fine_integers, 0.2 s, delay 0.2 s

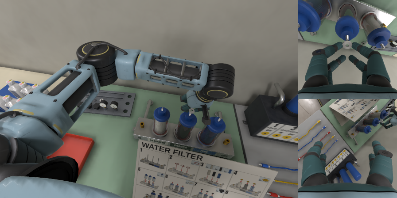R 375 -436 1254, 12 47 -88, 34 81 48, 112, tips 19 -66 131, 19 66 131, -19 66 131, -19 -66 131. L 495 19 1071, 33 17 -93, -46 89 0, 18, tips 18 17 131, 19 -18 131, -19 -11 129, -19 11 129. Base. Head 25 50. Camera 123 30 1507, 58 27 -76, 42 -91 0
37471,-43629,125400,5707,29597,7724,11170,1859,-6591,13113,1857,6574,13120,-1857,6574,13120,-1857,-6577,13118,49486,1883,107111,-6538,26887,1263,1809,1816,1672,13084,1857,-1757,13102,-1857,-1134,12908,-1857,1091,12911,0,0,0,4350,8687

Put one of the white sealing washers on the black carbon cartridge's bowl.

37474,-43604,125405,5704,29600,7707,11170,1859,-6583,13116,1857,6567,13123,-1857,6567,13123,-1857,-6567,13123,49501,1901,104949,-6537,26885,1265,252,1817,1276,12953,1857,-1028,12885,-1857,-1169,12921,-1857,1127,12924,0,6,-2,4322,8701
